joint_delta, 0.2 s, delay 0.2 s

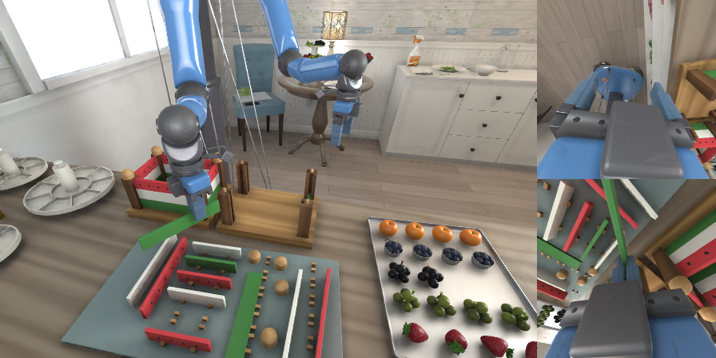R joints 46 11 94 0 -106 60, 371 -518 123, 0 0 -100, -96 27 0, 7. L joints -27 26 80 0 -106 27, 532 -14 164, 0 0 -100, 0 -100 0, 94. Torso joints 804. Base. Camera 768 -806 539, -46 68 -57, 83 55 -1

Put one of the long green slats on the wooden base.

R426511520499469740493 B500500500
